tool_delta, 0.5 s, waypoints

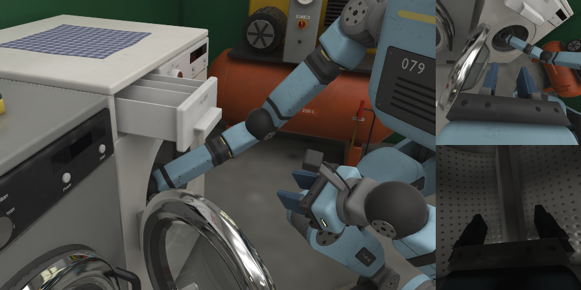R -335 747 935, -87 34 -36, 13 86 49, 90. L 144 372 546, -61 34 72, 59 -41 69, 37. Camera 1112, 2 47 88, 100 -4 0

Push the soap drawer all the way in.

R507483378519504485504 L546563591526473494473
